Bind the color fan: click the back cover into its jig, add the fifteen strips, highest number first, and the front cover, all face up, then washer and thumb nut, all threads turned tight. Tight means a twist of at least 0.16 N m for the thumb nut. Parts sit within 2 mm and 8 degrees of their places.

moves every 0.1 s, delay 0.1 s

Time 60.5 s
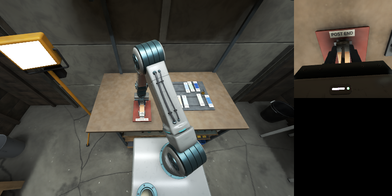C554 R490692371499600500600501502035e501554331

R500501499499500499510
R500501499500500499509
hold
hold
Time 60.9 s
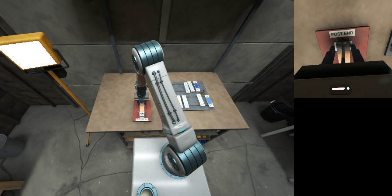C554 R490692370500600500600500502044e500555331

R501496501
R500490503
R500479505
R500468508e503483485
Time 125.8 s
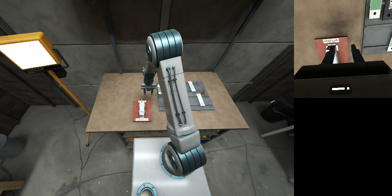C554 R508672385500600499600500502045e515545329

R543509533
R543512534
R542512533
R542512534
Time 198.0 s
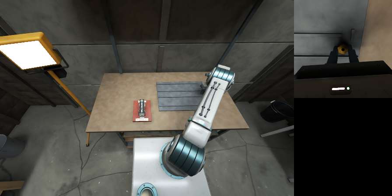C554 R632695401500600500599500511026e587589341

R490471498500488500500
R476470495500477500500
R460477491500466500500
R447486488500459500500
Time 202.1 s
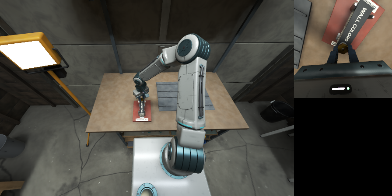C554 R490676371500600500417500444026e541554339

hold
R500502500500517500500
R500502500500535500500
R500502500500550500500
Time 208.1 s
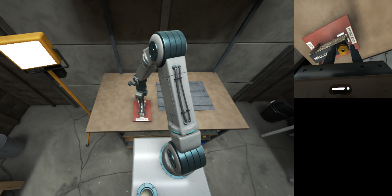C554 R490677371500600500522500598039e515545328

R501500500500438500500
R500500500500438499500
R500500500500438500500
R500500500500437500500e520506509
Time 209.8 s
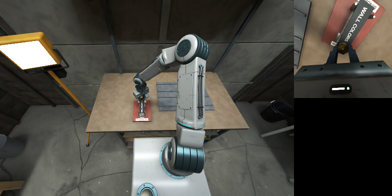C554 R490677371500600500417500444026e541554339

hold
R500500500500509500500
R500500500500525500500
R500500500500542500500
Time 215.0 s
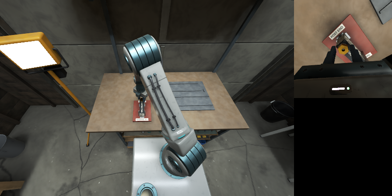C554 R490677371500600500592499461039e499546321

R500500500500437500500
R500500500500438500500
R501499500500438500500
R501499500500438500500
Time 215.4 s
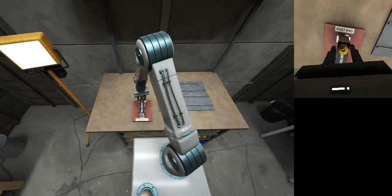C554 R490677371500600500594500535039e505545324

R500500500500437500500
R500501500500437500500
R500501500500437500500
R500500500500438500500
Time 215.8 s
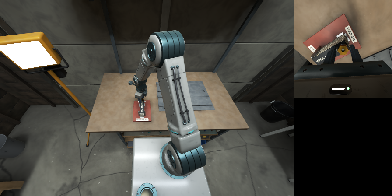C554 R490677371500600500522500598039e516545329

R500499500500438500500
R500500500500438500500
R500500500500437500500
R500500500500437500500e520506508
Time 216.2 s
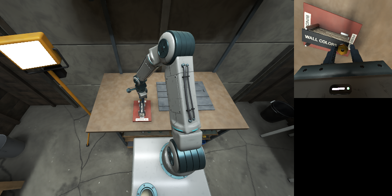C554 R490677371500600500449500586039e523546332

R500500501500437500500
R500500500500438500500
R500500500500438500500
R500500500500439500500
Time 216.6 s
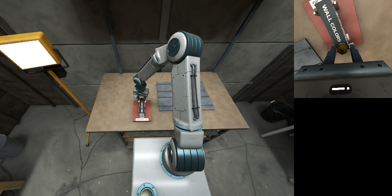C554 R490677371500600500400500505039e534550336

R500501500500445500500
R500500500500454500500
R501500499500472500500
hold
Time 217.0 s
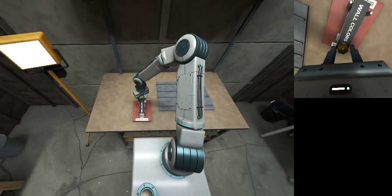C554 R489677371500600500417500445039e540553339

hold
hold
R500500500500501500461
hold
R500500500500500500500
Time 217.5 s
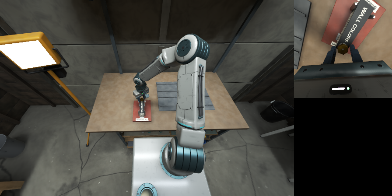C554 R490677371500600500417500444027e540553339

hold
R500500500500509500500
R500500500500525500500
R500500500500542500500
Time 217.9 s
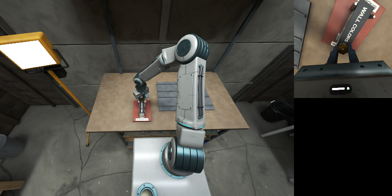C554 R490677371500600500413500451026e539553338

R500500500500554500500
R499500500500560500500
R499500500500562501500
R499500500500563501500
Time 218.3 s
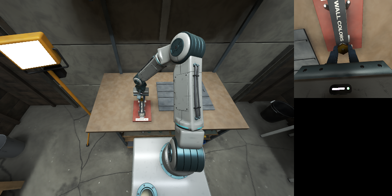C554 R490677371500600500401501513026e533550336

R499500500500563501500
R499500500500563501500
R499500500500563501500
R499500500500563500500
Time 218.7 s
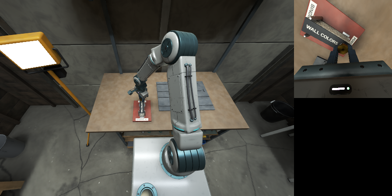C554 R490677371500600500456501590026e522546331

R499500500500563500500
R499500500500563501500e475496489
R498500500500563501500
R498500501500562500500
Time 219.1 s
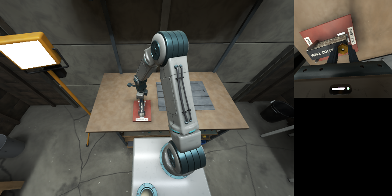C554 R490677370500600500541500591026e512545327

R499500501500562500500
R499500501500563500500
R499500501500563500500
R499500501500563500500
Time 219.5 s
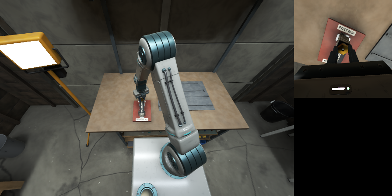C554 R490677371500600500596500528026e504545324

R499500501500563500500
R499500501500563501500
R499500501500563501500
R499500501500563500500
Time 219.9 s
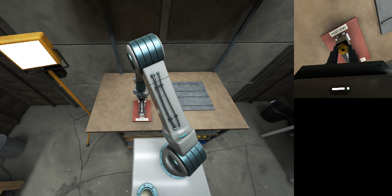C554 R490677371500600500583500444026e496546320

R500500501500563500500
R500500501500562501500
R500500500499562501500
R500500500499563500500
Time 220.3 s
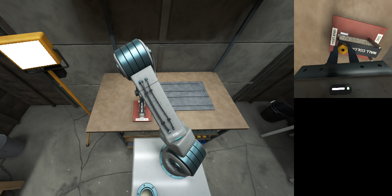C554 R490677371500600500511500401026e487549316

R500500500499563500500
R500500500499559500500
R500500500499552500500
R500500500499537500500
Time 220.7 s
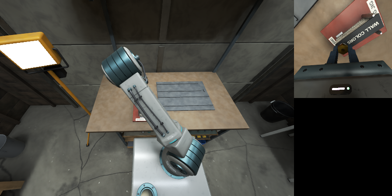C554 R490677371500600500433500426026e479553312

R500500500499518500500
hold
hold
R500500500500500500513
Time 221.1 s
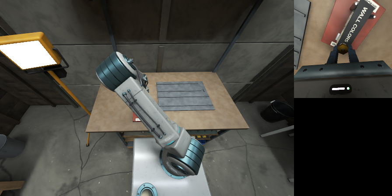C554 R490677371500600500417501444026e477554311

hold
hold
R501500499
R501500499499497500500
R500500499500483500500
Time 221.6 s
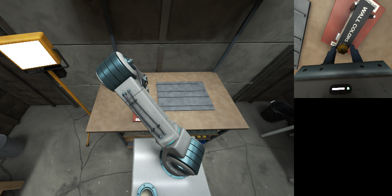C554 R490677371500600500417501444039e477554311

R500500500500467500500e510495505
R500500500500451501500
R500500500500442500500
R500499500501438500500
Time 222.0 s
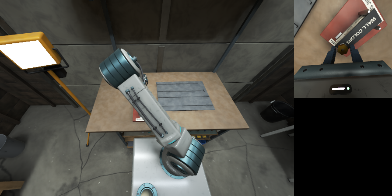C554 R490677371500600500455500411039e483551314

R500499500501437500500
R500499500500437500500
R500500500500437500500
R500500500500437500500
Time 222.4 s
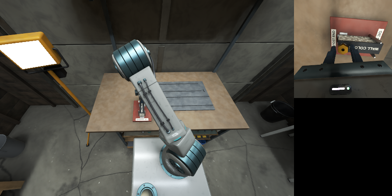C554 R490677371500600500539500408039e492547318

R501500500500438500500
R501500500500438500500
R500500500500437500500
R500500500500437500500
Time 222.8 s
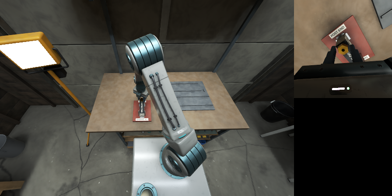C554 R490677371500600500596500471039e501545322

R500499500500437500500
R500500500500438500500
R500500500500438500500
R500500500500438500500
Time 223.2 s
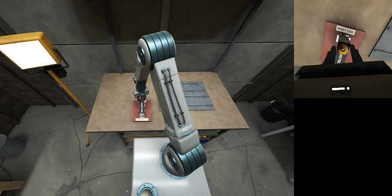C554 R490677371500600500584500555039e510545326

R501500500500437500500e519500509
R501500500500437500500
R500500500500437500500
R500500501500438500500
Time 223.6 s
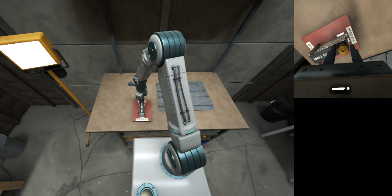C554 R490678371500600500511500599039e518546330

R500500500500438500500
R500500500500437500500
R500500500500437500500
R500500500500438500500
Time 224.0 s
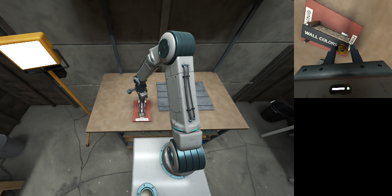C554 R490678371500600500431501572039e527548334

R500500500500438500500
R500500500500437500500
R500500500500438500500
R500500500500445500500
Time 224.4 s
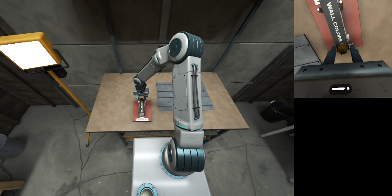C554 R490678371500600500400500494039e536552338

R500500500500455500500
R500500500500473500500
hold
hold
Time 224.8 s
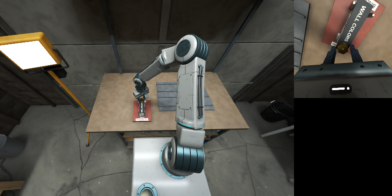C554 R489678371500600500416500445039e541554339

R500500500500500500500
hold
hold
R500500499500500500461
hold
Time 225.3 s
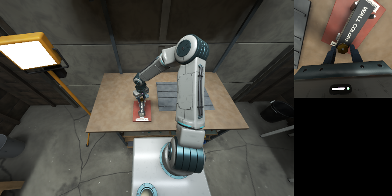C554 R489678371500600500417500444038e541554340

hold
R500500500
R500500500500509500500
R500500500500525500500
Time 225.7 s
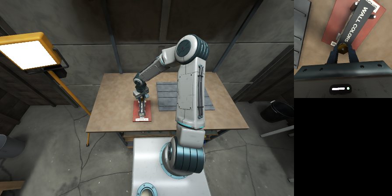C554 R490678371500600500415500447026e540554339

R500500500500542500500
R500500500500554501500
R500500499500561501500
R499500499500563500500
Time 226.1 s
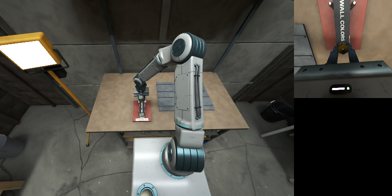C554 R490678371500600500400500502026e536551337

R499500499500563500500e474490488
R499500499500563501500
R499500500500563501500
R499500500500563501500
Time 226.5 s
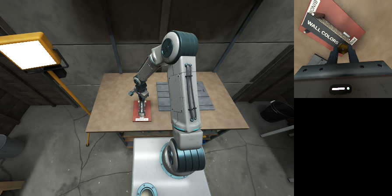C554 R490678371500600500446501584026e524547332

R498500500500563501500
R498500500500563501500
R498500500500563501500
R498500500500563500500
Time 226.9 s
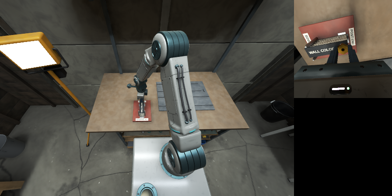C554 R490678371500600500530500595026e515545329

R498500501500563500500
R498500501500563501500
R498500501500563501500
R498500501500563500500
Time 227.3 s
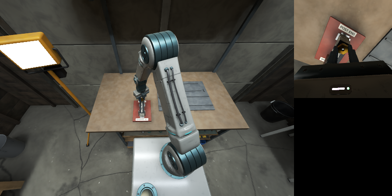C554 R490678370500600500588500548026e509545326

R499500501500564500500
R499500501500564501500e475503489
R499500501500563500500
R499500501500563500500
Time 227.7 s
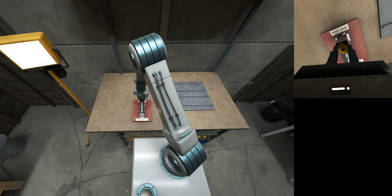C554 R490678370500600500588499452026e497546320

R500500501500563500500
R500500501500563500500
R500500501500563500500
R500500501500563500500
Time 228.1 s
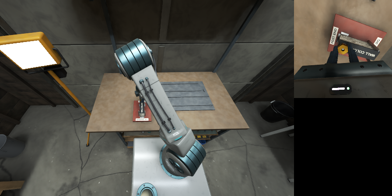C554 R490678371500600500520500402026e488549317

R501500500499563500500
R501500500499563500500
R501500500499559500500
R501500500499552500500
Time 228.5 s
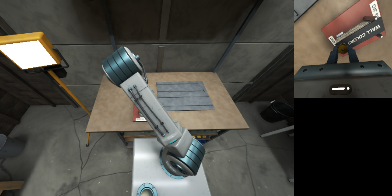C554 R490678371500600500439500421026e480553313

R501500499499537500500
R500500499500519500500
hold
hold
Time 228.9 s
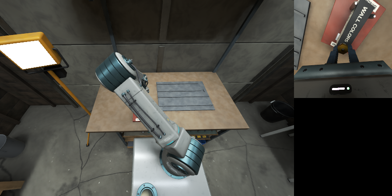C554 R490677371500600500417501445026e476555311

R500500499499503500500
R500500499499505500500
R500500499500505500500
hold
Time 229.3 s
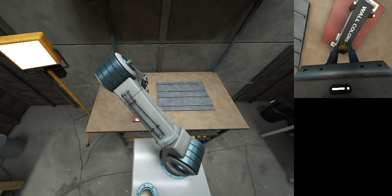C554 R490677371501600500415500447026e476555311

hold
R500500500499502501540
R500500500499502501540
R501500500500502500532
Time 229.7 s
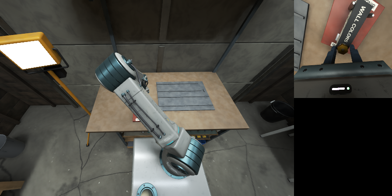C554 R490678371500600500414500448066e477555311

hold
R500499500
R500493500
R500485500
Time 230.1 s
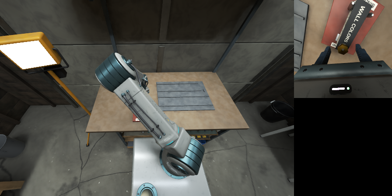C554 R490677371500600500414500449070e476555311

R501473498
R503465495
R506460489
R508460483
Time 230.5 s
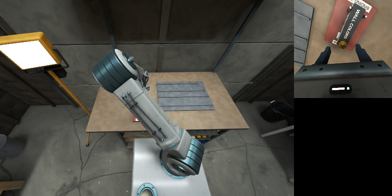C554 R491664369500600500414500449070e480547303

R509464479
R509471478
R508480482e509485479
R505488488
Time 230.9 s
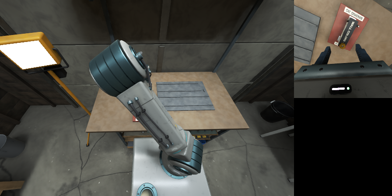C554 R495652361500600500414500449070e485537293

R502494494
R501498498
hold
hold
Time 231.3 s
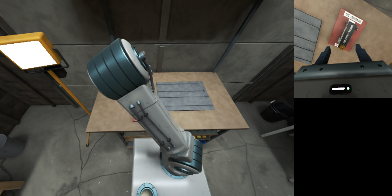C554 R495650359500600500414500449070e486536291

hold
hold
hold
hold
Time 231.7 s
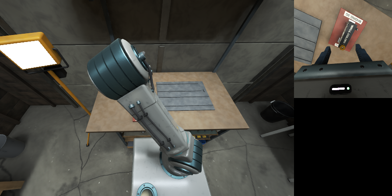C554 R495650359500600500414500449070e486536291

hold
hold
hold
hold
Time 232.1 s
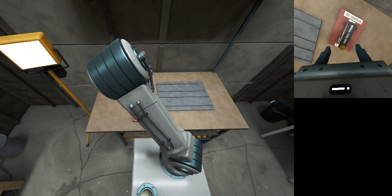C554 R495650359500600500414500449070e486536291

done
